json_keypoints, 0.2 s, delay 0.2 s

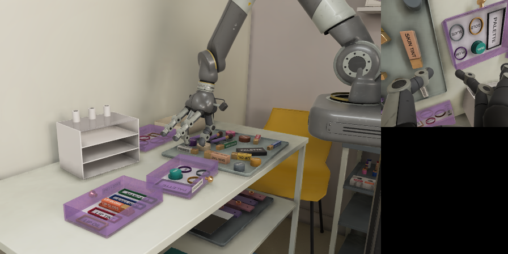R 546 -5 89, 11 20 -97, 36 90 23, 52, tips 0 -39 176, 30 124 157, 0 36 178, -30 124 157. Base. Camera 91 1086 460, 38 -88 -26, -92 -40 1
{"arm": {"points": [533.1, -29.2, 205.9, 533.4, -37.0, 80.9, 559.5, 27.6, 97.5], "thumb": [0.0, -38.5, 176.0], "index": [30.3, 124.4, 156.9], "middle": [0.0, 36.3, 178.2], "ring": [-30.3, 124.2, 157.0]}, "base": [0.0, 0.0, 0.000]}

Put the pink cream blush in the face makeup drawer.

{"arm": {"points": [533.5, -122.2, 204.5, 515.4, -126.9, 80.7, 571.9, -84.4, 91.5], "thumb": [0.0, -38.8, 176.0], "index": [30.3, 124.0, 157.4], "middle": [0.0, 36.5, 178.1], "ring": [-30.3, 123.4, 157.7]}, "base": [-0.1, 0.0, 0.000]}
